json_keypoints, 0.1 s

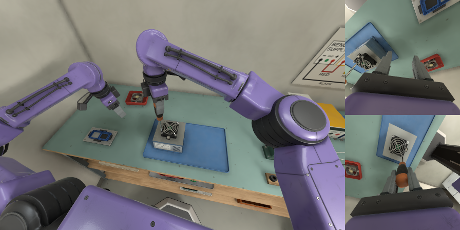R 422 162 299, 0 1 -100, -79 -61 0, 29. L 430 368 213, 17 -11 -98, 57 82 0, 56. Base. Head 16 50. Camera 124 22 642, 62 18 -77, 28 -96 0
{"right": {"points": [422.4, 160.9, 419.4, 441.2, 176.7, 299.5, 402.6, 147.2, 299.4]}, "left": {"points": [409.5, 381.5, 330.0, 451.5, 399.0, 212.7, 408.6, 336.7, 212.4]}, "base": [0.0, 0.0, 0.000], "head": [0.281, 0.872]}

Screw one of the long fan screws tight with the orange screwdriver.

{"right": {"points": [422.5, 160.5, 419.1, 425.4, 181.1, 299.4, 418.6, 143.1, 298.9]}, "left": {"points": [409.3, 381.5, 329.9, 451.3, 399.0, 212.6, 408.5, 336.7, 212.3]}}
